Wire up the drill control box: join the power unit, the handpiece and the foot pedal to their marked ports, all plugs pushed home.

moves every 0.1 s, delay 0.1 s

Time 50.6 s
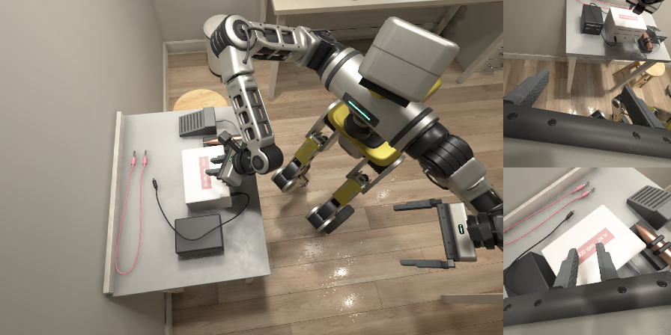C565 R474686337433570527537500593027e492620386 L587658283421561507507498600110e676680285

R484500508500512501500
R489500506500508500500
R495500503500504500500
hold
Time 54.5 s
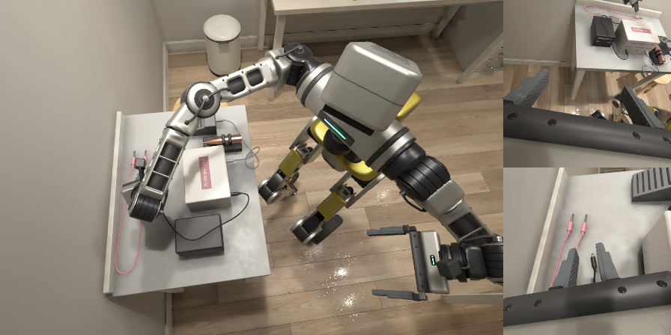C565 R426706337472567569593500538027e473647360 L569658268421561507507498600110e658680271

R500533500
R500523500
R500512500
hold
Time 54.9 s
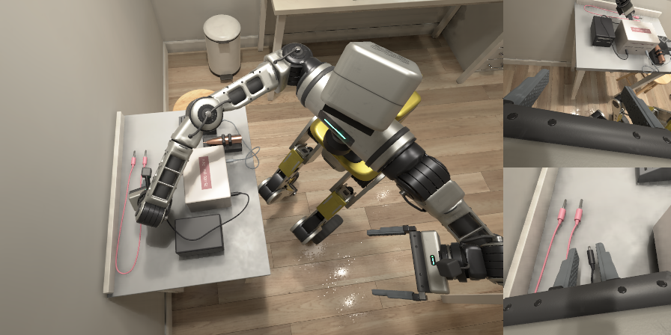C565 R426716337472567569593500538027e474654358 L569658268421561507507498600110e658680271

hold
hold
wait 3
R501500501
hold
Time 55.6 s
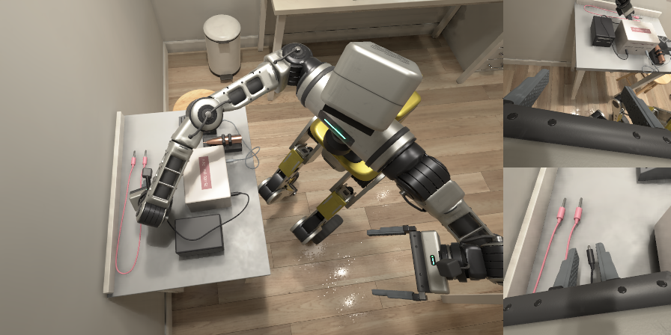C565 R426716337472567569593500538027e474654359 L569658268421561507507498600110e658680271

hold
hold
R499508500499500499500
R499516500
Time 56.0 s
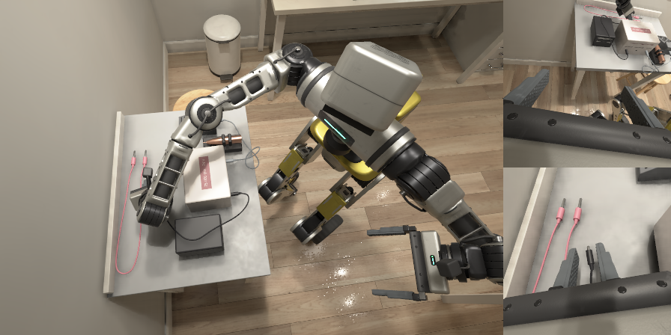C565 R426718337472567568593500538027e474655359 L569658268421561507507498600110e658680271

R500518500
R500514500
R500509500
hold
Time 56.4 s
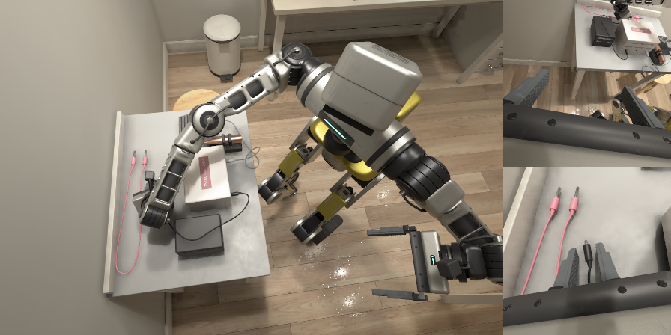C565 R426724337472567568593500538027e475659357 L569658268421561507507498600110e658680271

hold
R500499500500500500472
hold
hold
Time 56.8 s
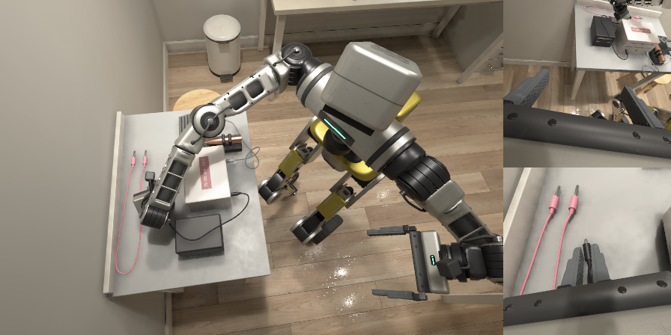C565 R426724337472567568593500538010e475659357 L569658268421561507507498600110e658680271

hold
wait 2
R500485500
R500468500
R500455500
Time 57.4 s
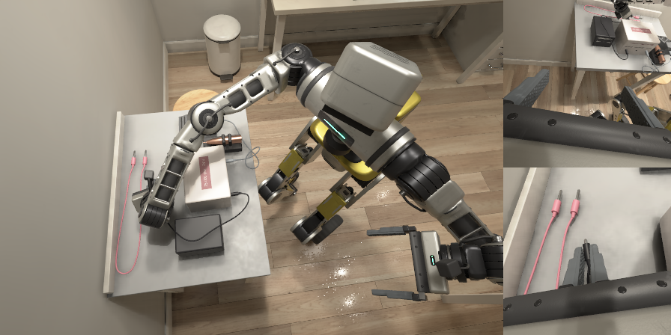C565 R426717337472568568592500538010e474654359 L569658268421561507507498600110e658680271

R500449500
R500446500
R500445500
R500445501
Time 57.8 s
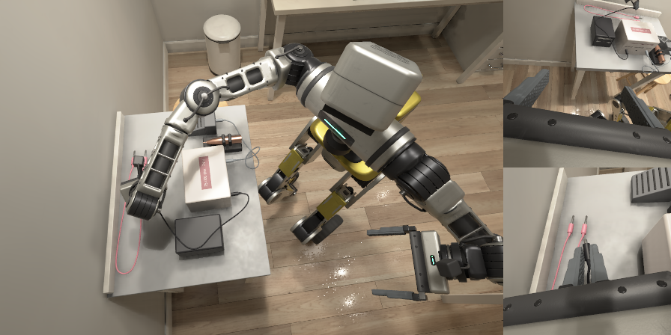C565 R426694337472568568592500538010e472640363 L569658268421561507507498600110e658680271

R501446500
R504446497501499500500
R509448493501496500500e512469498
R519455485500492500500e516466497
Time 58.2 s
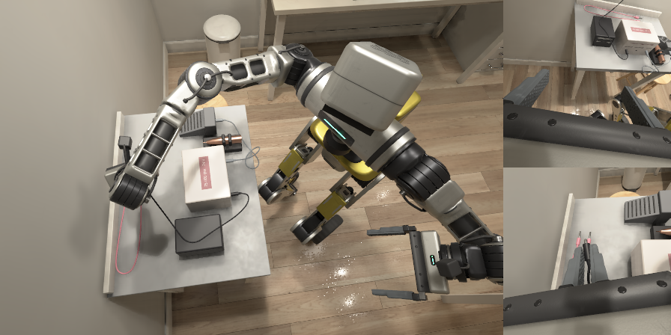C565 R428670336470567568591500541010e475627364 L569658268421561507507498600110e658680271

R528463478500488500500e517468497
R535476473500485500500e516474497
R539488470500484500500
R541496467500483500500
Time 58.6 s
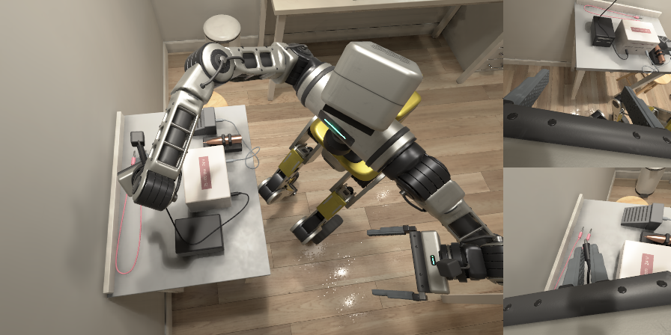C565 R443659325456567560581500559010e483615362 L569658268421561507507498600110e658680271

R542499466500482500500e520486488
R542500466500482500500e524485486
R542500466500482500500e523489485
R542500466500482499500e521493485
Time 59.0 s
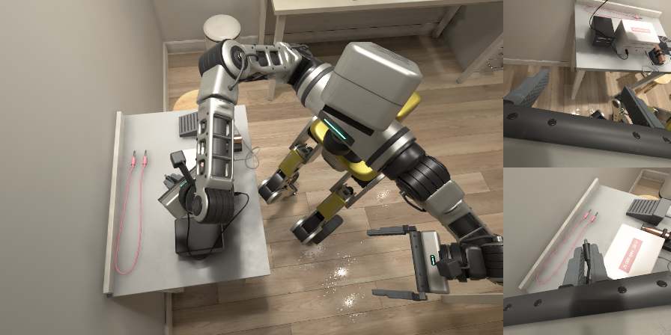C565 R461658310441567546561500579010e492610357 L569658268421561507507498600110e658680271

R543500466500482499500
R543500466499482500500
R543500466499481500500
R541500469500481500500
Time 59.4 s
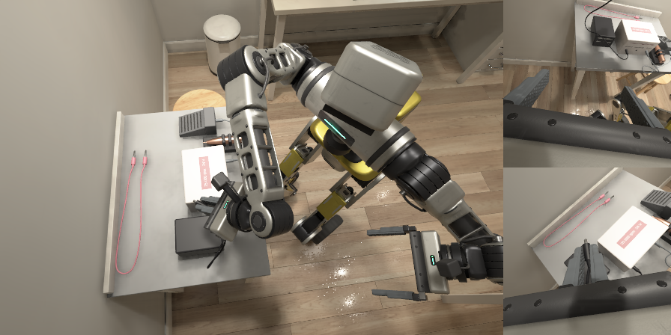C565 R481658296431567527537500593010e502608350 L569658268421561507507498600110e658680271

R537501474500482500500
R531500483500482500500
R524501492500481499500
R512506508500481499500
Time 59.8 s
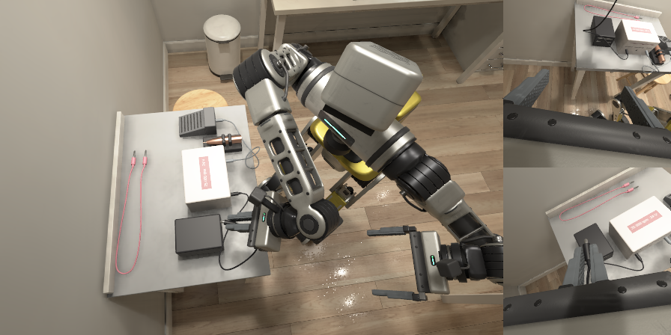C565 R495659288426567507509500600010e507606349 L569658268421561507507498600110e658680271

R502513520500483500500
R497526520500487500500
R497538514500492499500
R498544508
